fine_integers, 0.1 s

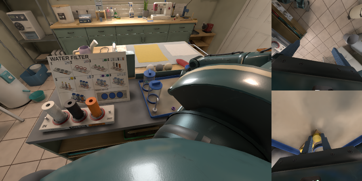R 209 -664 911, 5 -13 -99, 94 33 0, 28. L 330 419 1206, 0 0 -100, 0 100 0, 110. Base. Head -45 46. Camera 86 -57 1403, 49 -49 -72, -71 -71 0
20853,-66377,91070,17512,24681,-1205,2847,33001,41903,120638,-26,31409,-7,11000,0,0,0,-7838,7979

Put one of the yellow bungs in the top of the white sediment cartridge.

20852,-66377,91721,17506,24677,-1200,2268,33012,41890,120625,-25,31409,-5,11000,0,-1,0,-7823,7979
